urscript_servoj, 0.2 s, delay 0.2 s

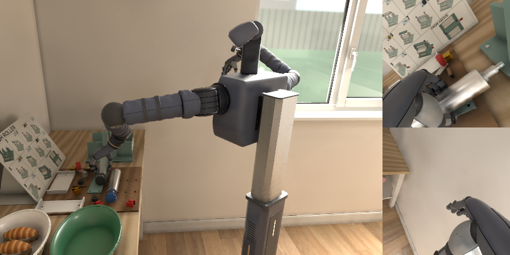R joints 81 73 -43 120 -99 98 -139, 456 -336 418, 0 0 -100, 100 0 0, 96, tips 15 -12 123, 21 106 124, 4 106 125, -13 107 122, -28 104 102. L joints 77 65 -111 98 39 -70 116, 508 457 35, 0 0 -100, -49 -87 0, 39, tips 15 -19 124, 21 -73 126, 4 -73 126, -13 -74 121, -28 -74 109. Torso joints 816. Base. Camera -731 971 731, 71 -61 -34, -64 -77 4
servoj([1.4122, 1.2790, -0.7467, 2.0933, -1.7329, 1.7102, -2.4292]) # right
rq_move(0) # right
set_thumb([0.015, -0.012, 0.123]) # right
set_index([0.021, 0.106, 0.124]) # right
set_middle([0.004, 0.106, 0.125]) # right
set_ring([-0.013, 0.107, 0.122]) # right
set_little([-0.028, 0.104, 0.102]) # right
servoj([1.3417, 1.1317, -1.9292, 1.7065, 0.6854, -1.2239, 2.0183]) # left
rq_move(153) # left
set_thumb([0.015, -0.019, 0.124]) # left
set_index([0.021, -0.073, 0.126]) # left
set_middle([0.004, -0.073, 0.126]) # left
set_ring([-0.013, -0.074, 0.121]) # left
set_little([-0.028, -0.074, 0.109]) # left
set_torso([0.816])
set_base([0.000, 0.000, 0.0000])

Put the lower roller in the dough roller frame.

servoj([1.4117, 1.2800, -0.7465, 2.0929, -1.7325, 1.7092, -2.4300]) # right
servoj([1.3420, 1.1312, -1.9293, 1.7079, 0.6857, -1.2248, 2.0191]) # left
rq_move(204) # left
set_thumb([0.019, -0.060, 0.108]) # left
set_index([0.020, -0.051, 0.119]) # left
set_middle([0.005, -0.061, 0.122]) # left
set_ring([-0.013, -0.069, 0.120]) # left
set_little([-0.028, -0.070, 0.109]) # left
set_base([0.000, 0.000, -0.0003])
